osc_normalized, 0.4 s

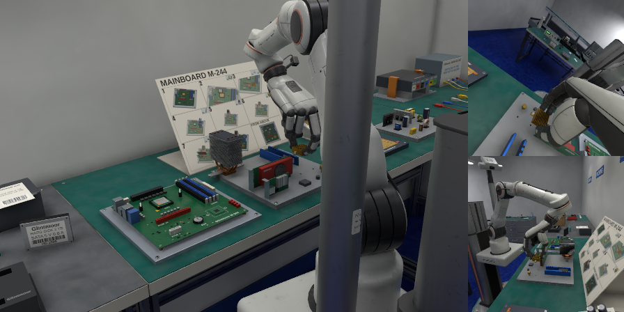R 513 -208 89, 0 0 -100, -99 -17 0, 35, tips 22 39 177, 34 95 178, 9 95 178, -14 58 80, -31 59 73. Base. Camera -427 494 534, 82 -43 -38, -48 -88 -4

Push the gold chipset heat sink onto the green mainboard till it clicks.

[-0.131, 0.545, 0.072, 0.000, 0.000, 0.000, 0.70, 0.000, 0.000, 0.000, 0.000, 0.000, 0.000, 0.000, 0.000, 0.000, 0.003, 0.009, -0.006, 0.000, 0.000, 0.000, 0.000, 0.000, 0.000]
